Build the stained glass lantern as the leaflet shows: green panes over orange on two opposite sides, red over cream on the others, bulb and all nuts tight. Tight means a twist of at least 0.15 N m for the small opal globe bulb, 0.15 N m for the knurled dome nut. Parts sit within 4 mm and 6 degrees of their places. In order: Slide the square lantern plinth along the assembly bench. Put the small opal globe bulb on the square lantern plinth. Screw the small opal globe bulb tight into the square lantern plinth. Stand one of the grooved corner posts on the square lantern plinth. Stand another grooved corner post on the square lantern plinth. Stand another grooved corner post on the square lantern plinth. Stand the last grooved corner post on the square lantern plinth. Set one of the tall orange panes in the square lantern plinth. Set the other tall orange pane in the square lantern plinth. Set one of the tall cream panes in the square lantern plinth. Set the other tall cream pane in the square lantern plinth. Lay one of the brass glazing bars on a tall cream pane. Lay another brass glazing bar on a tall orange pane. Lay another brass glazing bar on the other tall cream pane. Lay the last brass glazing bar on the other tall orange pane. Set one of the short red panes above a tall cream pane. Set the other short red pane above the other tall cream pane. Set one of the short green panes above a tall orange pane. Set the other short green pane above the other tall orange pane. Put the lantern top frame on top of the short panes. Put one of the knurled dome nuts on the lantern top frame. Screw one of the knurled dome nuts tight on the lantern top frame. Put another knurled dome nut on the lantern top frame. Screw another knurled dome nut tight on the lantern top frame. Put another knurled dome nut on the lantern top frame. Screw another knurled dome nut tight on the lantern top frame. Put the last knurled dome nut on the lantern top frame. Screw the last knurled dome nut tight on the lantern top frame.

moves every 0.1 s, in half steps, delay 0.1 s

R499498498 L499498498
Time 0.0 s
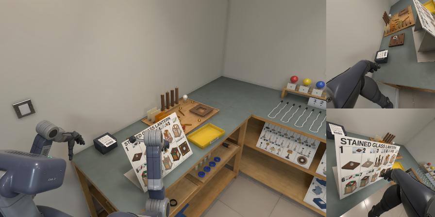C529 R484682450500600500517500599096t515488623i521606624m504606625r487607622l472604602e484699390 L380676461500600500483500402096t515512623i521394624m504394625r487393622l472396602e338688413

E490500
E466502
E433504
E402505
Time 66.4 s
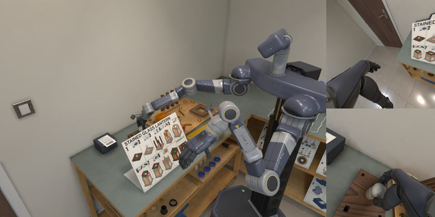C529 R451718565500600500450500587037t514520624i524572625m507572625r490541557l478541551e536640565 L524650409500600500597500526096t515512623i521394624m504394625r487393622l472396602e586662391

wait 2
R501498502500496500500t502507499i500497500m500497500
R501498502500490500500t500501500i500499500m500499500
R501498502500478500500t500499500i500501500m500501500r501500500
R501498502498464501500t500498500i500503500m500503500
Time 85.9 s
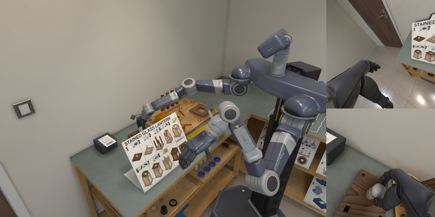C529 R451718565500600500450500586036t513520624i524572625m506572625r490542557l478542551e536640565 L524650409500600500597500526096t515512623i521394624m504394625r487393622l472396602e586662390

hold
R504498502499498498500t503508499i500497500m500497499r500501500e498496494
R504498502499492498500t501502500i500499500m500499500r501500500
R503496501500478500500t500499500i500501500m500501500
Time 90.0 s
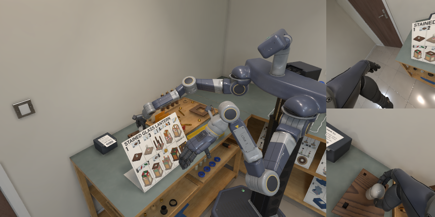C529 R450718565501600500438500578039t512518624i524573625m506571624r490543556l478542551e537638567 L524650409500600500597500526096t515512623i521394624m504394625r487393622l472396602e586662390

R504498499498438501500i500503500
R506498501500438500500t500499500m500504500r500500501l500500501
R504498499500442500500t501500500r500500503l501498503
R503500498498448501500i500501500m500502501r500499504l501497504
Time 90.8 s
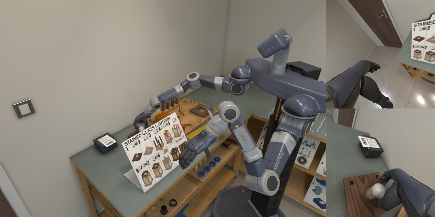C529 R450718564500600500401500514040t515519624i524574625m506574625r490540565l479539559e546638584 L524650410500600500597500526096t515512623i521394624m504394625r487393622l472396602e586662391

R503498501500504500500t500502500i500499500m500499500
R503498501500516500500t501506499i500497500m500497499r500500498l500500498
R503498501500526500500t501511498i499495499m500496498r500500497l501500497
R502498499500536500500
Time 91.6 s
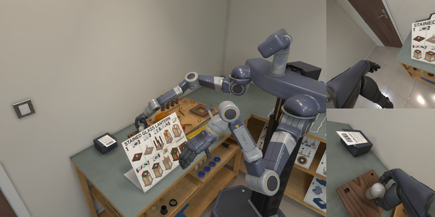C529 R451718565500600500413500549035t510522624i524572625m506570625r490540561l479540555e543636579 L524650410500600500597500526096t515512623i521394624m504394625r487393622l472396602e586662391

R501498494500522500500l500500498
R501498494500510500500
Rt510511499i499494499m500499500r500501498l500501498
hold
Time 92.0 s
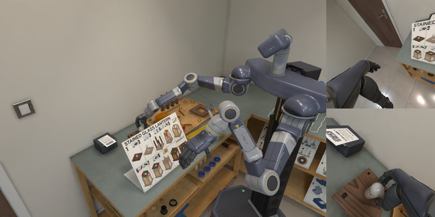C529 R451718566500600500421500561033t511522624i524572625m506568625r490541558l479540552e541636576 L525650410500600500597500526096t515512623i521394624m504394625r487393622l472396602e586662391

hold
R497498492498496501500t508508499i499495499r500501499
R498498489498488501500t503503500i500498500m500499500r499500500
R498498489498476501500t500499500i500501500m500501500r500500501
R498498489498466501500t500498500i500502500m500502500
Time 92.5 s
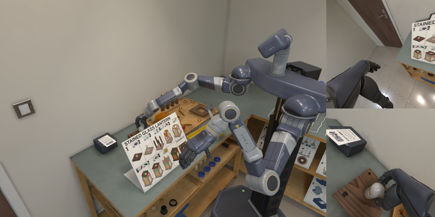C529 R451718565500600500417500556034t510521624i523573626m506569625r490541557l478541552e541636576 L525650410500600500597500526096t515512623i521394624m504394625r487393622l472396602e586662391

R499498491500462500500t501497500i500503500m500503500
R501498494500460500500t501497500i500504500m500503500e513502518
R503498498498458501500t503496500m500506500r500500502l500498502
R504496499500456500500t505505500i500495500m500501500r500499508l500498508
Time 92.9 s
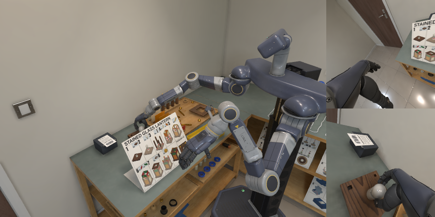C529 R450718564501600500405501530042t510518624i524576626m506573625r490541558l478541552e544637581 L524650409500600500597500526096t515512623i521394624m504394625r487393622l472396602e586662390

R503498501500466500500t504507500i500497500m500497500
R502498503498480501500t503511499i500495499m500493499r500500503l501501503
R503498501498494501500t501501500i500499500m500499500r500500502l501501501
R503498501500506500500t500505499i500497499m500499499r499500500
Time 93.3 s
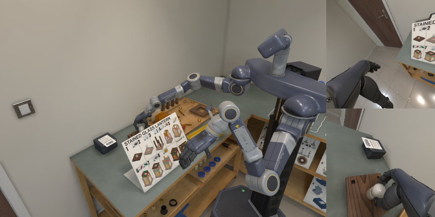C529 R450718564500600499400500509037t516520624i524573625m506573625r490541565l479539559e547640585 L525650409500600500597500526096t515512623i521394624m504394625r487393622l472396602e586662390

R502498499501516502500t499509498i500495499m500497499r500500498l500500499
R502498499501528502500t500512498i499494499m500495499l500500497
R503498501500544500500m500495499r500500497e478480472
R503498501500554500500t503512498r500500497l501500498
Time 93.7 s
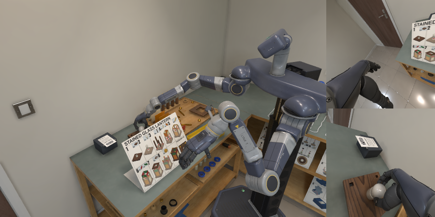C529 R450718564500600499403500525036t513521624i524572625m506573625r490540563l479540557e546638584 L524650409500600500597500526096t515512623i521394624m504394625r487393622l472396602e586662390

R503498501502554499500i499494499r500500497l501501498
R501498497500546500500t506511498r500500497l501501498
R502498496500534500500r500500497l500500498
R502498496500522500500t509511498l500500498
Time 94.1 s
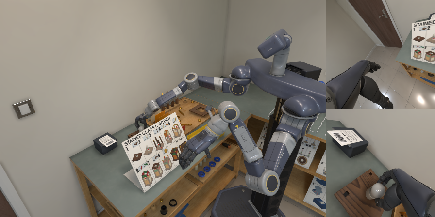C529 R451718565500600500419500558035t509521624i524572625m506571625r490540560l479540554e541636577 L524650410500600500597500526096t515512623i521394624m504394625r487393622l472396602e586662391

Rt510511498r500501497l500500498
hold
hold
Rt511511499i498493499m500499500r499501499l500501499
Rt508509499i499495499
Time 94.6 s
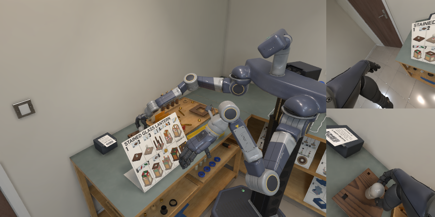C529 R451718565500600500423500563034t511522624i524572625m506570624r490541557l479541552e540636575 L525650410500600500597500526096t515512623i521394624m504394625r487393622l472396602e586662391

R499498491498496501500t503503500i500498500m499500500r500501500
R498498489498490501500t500499500i501501500m500501500r501499500l500499501
R498498489498476501500t500498500i500502500m500502500
R500498493500462500500t501497500i500503500m501504500e512498521
R502498496499458498500t501497500i500504500m500503500
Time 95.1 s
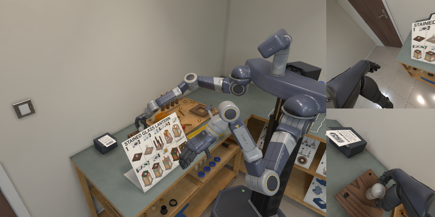C529 R450718564500600500417500556039t509519624i524573625m506572625r491541557l478540552e541636576 L524650409500600500597500526096t515512623i521394624m504394625r487393622l472396602e586662391

R503498498500458500500m500503500
R504498499498456501500t501498500i500502500r500500501
R503498501498454501500t505506501i499495500m500497501r499499510l501499507
R503498501500466500500
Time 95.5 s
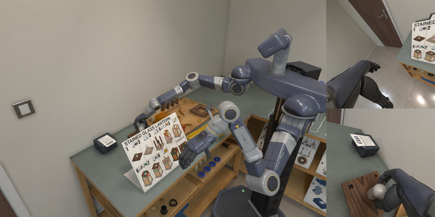C529 R450718564500600500403500526045t510516624i524577625m506576625r491541557l478540552e545637583 L524650409500600500597500526096t515512623i521394624m504394625r487393622l472396602e586662390

R503498501500480500500i500495500m500495500r499500507e502508503
Rt501502499i500500499m500499499
R502498499500504500500t500507498i500498499m500498498r500501498l500500499
R503498498500518500500t500512497i499496499m500496498r500500497l500500497
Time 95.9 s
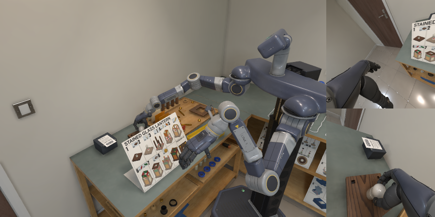C529 R450718564500600500400500509038t515519625i524573625m506573626r490540566l479539559e547639585 L524650410500600500597500526096t515512623i521394624m504394625r487393622l472396602e586662390

R502496499501530502500r500500497
R502496499501544502500t501511498i500496500m500494499r500500497l501501497
R503496501500554500500r500500497
R502498499500554500500t504511498i499495499r500500497l501501498e473494458
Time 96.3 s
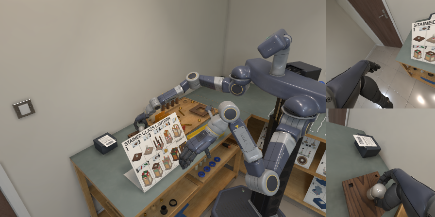C529 R450718564500600500403500525036t512521624i524572625m506573625r490540563l479539556e545637582 L524650410500600500597500526096t515512623i521394624m504394625r487393622l472396602e586662390

R501498497500546500500t506511499m500496499r500500497l500500498
R502496496500534500500
R502496496500522500500t509511498r500501497l500500498
R501498494500510500500
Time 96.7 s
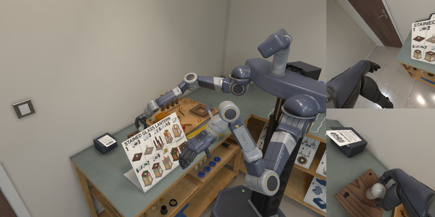C529 R451718565500600499420500560035t509521624i524572625m506571625r490540559l479540553e541636575 L524650410500600500597500526096t515512623i521394624m504394625r487393622l472396602e586662391

Rt510511498i499494499l500501498
hold
Rt511511499r500501499l500501499
R502498499500500500500
hold
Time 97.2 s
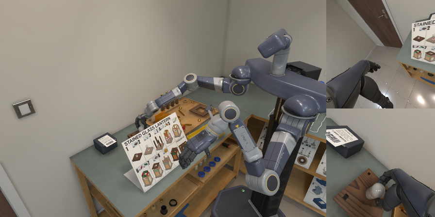C529 R451718565500600500423500563035t509522624i524572625m506571624r490541557l478541551e540636574 L525650410500600500597500526096t515512623i521394624m504394625r487393622l472396602e586662391

Rt511512498m500499500r499502499
hold
Rt509510499
R499498491500496500500t504504500i499498500r500499500
R498498489500492500500t500499500i500501500m500501500
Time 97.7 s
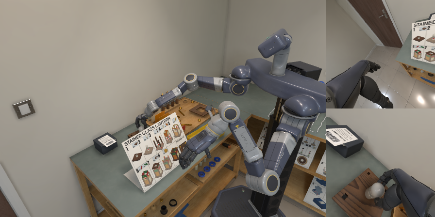C529 R451718565500600500422500563035t511521624i524573625m506570624r490543556l478542551e540636575 L525650410500600500597500526096t515512623i521394624m504394625r487393622l472396602e586662391

R498498489498478501500t500498500i500502500m500502500
R499498491498464501500t500497500i501503500m500503500
R503498493500460500500t501497500i500504500m500503500
R504498499500460500500i500502500
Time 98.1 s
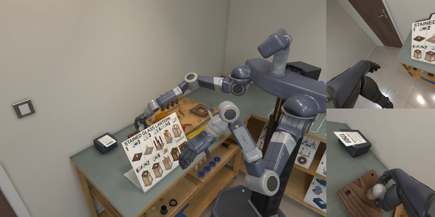C529 R450718564500600500412500547042t510518624i524575625m506574625r490542556l478542551e542636578 L524650409500600500597500526096t515512623i521394624m504394625r487393622l472396602e586662390

R503498501500456500500m500502500e515508521
R503498501500454500500t504504500i500498500m500499500r500498507l501498506
R503498501498462501500t504506500i500495500m500496500r500498510l501497509
R503498501498476501500
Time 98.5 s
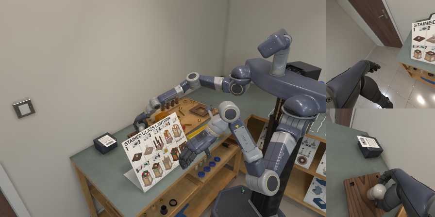C529 R450718564500600500401500516042t513518624i524576625m506575625r490540560l479540554e546638583 L524650409500600500597500526096t515512623i521394624m504394625r487393622l472396602e586662390

Rt501500500i500495500m500499500
R502498499500504500500t500504500i499500500l500501500
R502498499500516500500t500509498i499499499m500498499r500501498l500501498
R504498499500526500500t500511498m500496499r500500497l501500497
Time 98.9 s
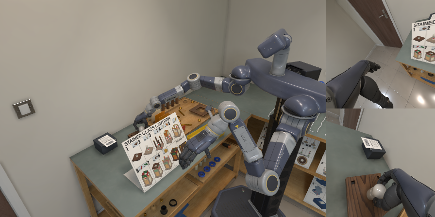C529 R450718564500600500401500512038t514519624i523572625m506573625r490540566l479539559e547640585 L524650410500600500597500526096t515512623i521394624m504394625r487393622l472396602e586662391

R504498499500540500500t501509498i500498499r500500497l501500497e481482476
R502498499500552500500t502509499i500496500m500494499r500500497
R502496499500554500500t503510499i500494500r500500497l500500498
R501496497500548500500t505510499r500500497l500500498
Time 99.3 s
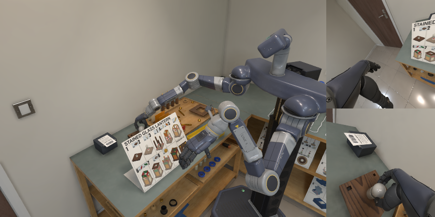C529 R451718564500600499410501543036t511521624i524573625m506573625r490540562l479539556e544637581 L524650410500600500597500526096t515512623i521394624m504394625r487393622l472396602e586662391

R501498497502536499500i499495499r500500497l500500498
R502498496503524501500t508511498r500501497l500501498e484498470
R501498494500514500500
Rt510511498r500501498l500501498
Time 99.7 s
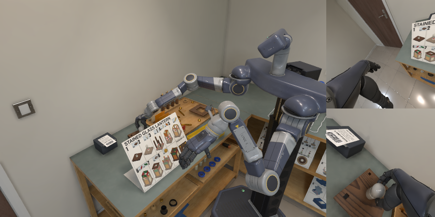C529 R451718564500600500422500563036t509521624i524572625m506572625r490541558l479540553e540636575 L524650410500600500597500526096t515512623i521394624m504394625r487393622l472396602e586662391

R501496494
hold
Rt507510499m500497499r500501499l500501499
R502498496501496502500t500504500i500498500m500498500
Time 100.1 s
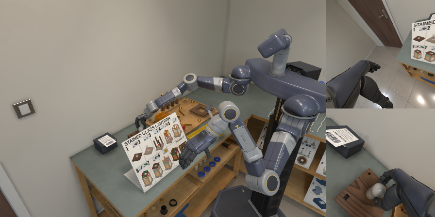C529 R451718564500600500423501564036t515521624i524572625m506572625r490541557l478541552e540636574 L524650410500600500597500526096t515512623i521394624m504394625r487393622l472396602e586662391

R502498496501490502500t496499500i500501500m501500500r500500501l500500501
R502498496500478500500t496498500i500502500m500502500r500499501l500499501
R503498498500464500500t496497500i500503500m500503500
R503498501500458500500t498496500i500504500m500503500
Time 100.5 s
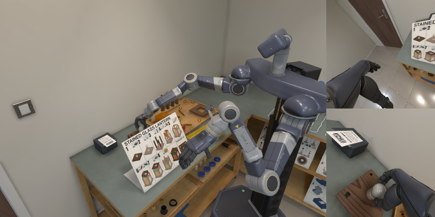C529 R450718564500600500418500557039t512519624i524573625m506574625r490541557l478541552e541636576 L524650409500600500597500526096t515512623i521394624m504394625r487393622l472396602e586662391

R503498501498458501500
R503498501498456501500t502498500r500500503l501500502e516506523
R503498501500454500500t504505500i500497500m500497500r500499509l501499507
R502498499500464500500t504507500i500495500m500495500l501499507
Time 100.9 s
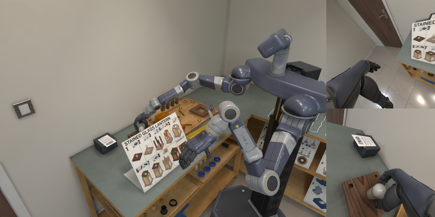C529 R450718564500600500404500527046t511516624i524577625m506577625r490541558l478540553e545637582 L524650409500600500597500526096t515512623i521394624m504394625r487393622l472396602e586662390

R503498501500476500500m500495500
R503498501500490500500t501501500i499500500m500499500
R503498501500502500500t501505499i499499500m500498499r500501499
R503498498500516500500t500509498i499497499m500496498r500500497l500500497
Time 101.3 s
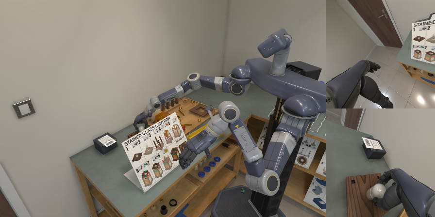C529 R450718564500600500400500508039t515520625i524573625m506573626r490540566l479539559e547639585 L524650410500600500597500526096t515512623i521394624m504394625r487393622l472396602e586662391

R503498498500526500500t500512498i500495499m500495498
R502498499500540500500m500494498r500500497
R503498501500552500500t502511498m500493498r500500497l501501498
R503496501501554502500t504511499r500500497l501501498e473488461
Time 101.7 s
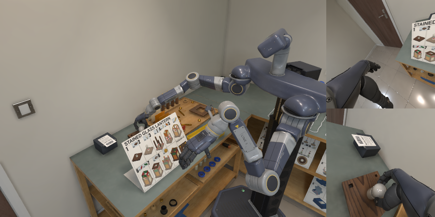C529 R450718564501600499405501532036t511522624i524572625m507573625r490540563l479539557e545637582 L524650410500600500597500526096t515512623i521394624m504394625r487393622l472396602e586662391

R502496499501550502500t506511498i499495499m499494499r500500497l501501498
R502496496500538500500r500500497l500500498
R501498494500524500500
R501498494500512500500t509511498m500497499r499501497l500500498
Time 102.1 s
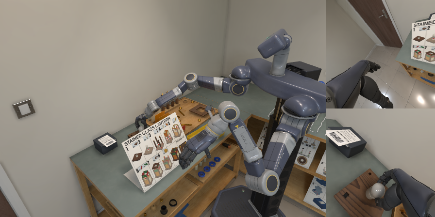C529 R451718565500600500421500561035t510522624i524572625m506571625r491540559l479540554e541636576 L524650410500600500597500526096t515512623i521394624m504394625r487393622l472396602e586662391

hold
Rt511511498i498494499l500501498
hold
R502498499500500500500t512511498r500502499l500501499
hold
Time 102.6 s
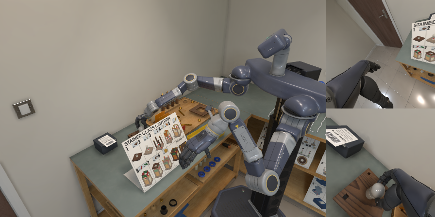C529 R451718565500600500423500563035t510522624i524573625m506571624r490541557l478541551e540636574 L524650410500600500597500526096t515512623i521394624m504394625r487393622l472396602e586662391

hold
hold
Rm500499500
R499498491498494501500t504505499i500497499
R498498489498488501500t500499500i500501500m500501500
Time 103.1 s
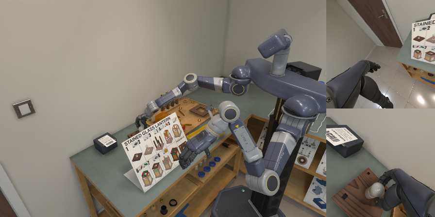C529 R451718565500600501422500563035t512522624i523573625m506570624r490542556l478542551e540636574 L525650410500600500597500526096t515512623i521394624m504394625r487393622l472396602e586662391

R498498489498476501500t500498500i500502500m500502500
R499498491497462499500t501498500i500503500m500503500
R501498494499458498500t501497500i500504500m500503500
R503498498500458500500i500501500
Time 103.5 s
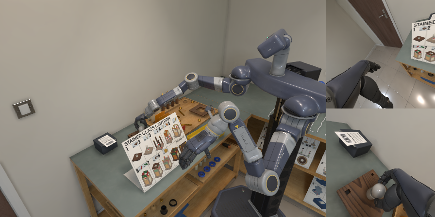C529 R450718564500600500411501545041t512518624i523576625m506573625r490542556l478542551e542636578 L524650409500600500597500526096t515512623i521394624m504394625r487393622l472396602e586662390

R504498499498456501500e516506523
R504498499498454501500t503505501i500497501m501497501r500498510l501497509
R503496501501466502500i500496501
R503498501501480502500t502505500i500496500m500501500
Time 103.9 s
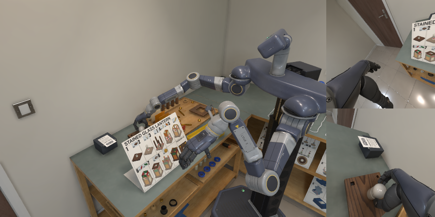C529 R450718564500600500401500514041t513519624i523575625m506574625r490541561l479539556e546638584 L524650409500600500597500526096t515512623i521394624m504394625r487393622l472396602e586662390

R502498499500494500500t501502499i500499499m500499499
R502498499500504500500t500506499i500498499m500496499r500500499l500501499
R502498499500516500500t500510498i500497499m500494499r500500497l500500497
R503498501500528500500t500506499i500498500m500497499l501500497
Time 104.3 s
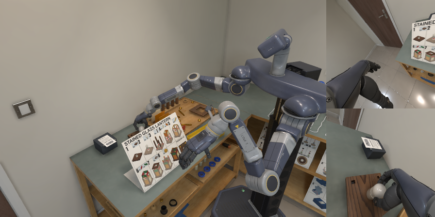C529 R450718564500600500401500512038t515520624i523573625m507573625r490540565l479539559e547639585 L524650409500600500597500526096t515512623i521394624m504394625r487393622l472396602e586662390

R503498501500544500500t501507499m500497499r500500497l501500497
R503498498500554500500t502508499i499498500m500496499r500500497e471488462
R503498498500554500500i499496499l500500498
R502496499501548502500t504509499i499495499m499495499r500500497l500500498
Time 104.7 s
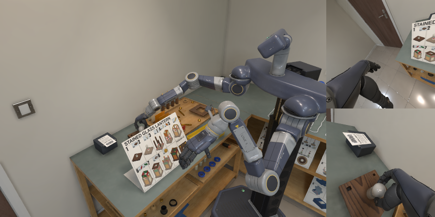C529 R451718564500600500410500544037t512521624i524573625m507573625r490540561l479539556e544636580 L524650410500600500597500526096t515512623i521394624m504394625r487393622l472396602e586662391

R501496497501534502500t505510498l500500498
R502498496500520500500t507511499r500501497l500501498
R502498496500510500500t508511498l500501498
Rr500501498
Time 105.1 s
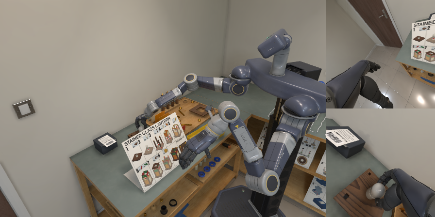C529 R451718564500600500422500563036t510521624i524573625m506572625r490541558l479540553e541637575 L524650410500600500597500526096t515512623i521394624m504394625r487393622l472396602e586662391

hold
Rr499501499l500501499
Rt503508499i499496499m500497499r500501499
R501498497499496498500t501503500i500499500m500499500
R502498499499488498500t500499500i500501500m500501500r500499501l500499501
